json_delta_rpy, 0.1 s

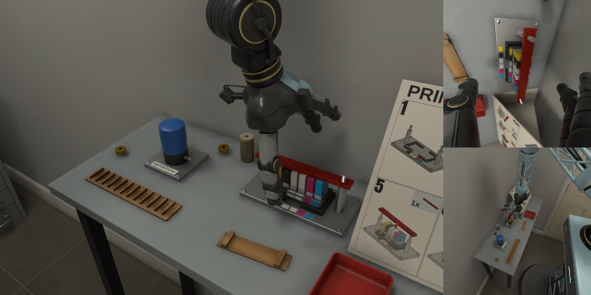R 529 -434 126, 25 -23 -94, 95 -11 28, 152, tips 0 -88 178, 30 115 165, 0 88 179, -30 114 166. Camera -22 -605 536, 71 42 -56, 47 -88 -6

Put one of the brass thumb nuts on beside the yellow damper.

{"arm": {"thumb": {"thumb_x": 0.0, "thumb_y": 1.0, "thumb_z": -0.4}, "ring": {"ring_x": 0.0, "ring_y": 1.2, "ring_z": -1.4}}}
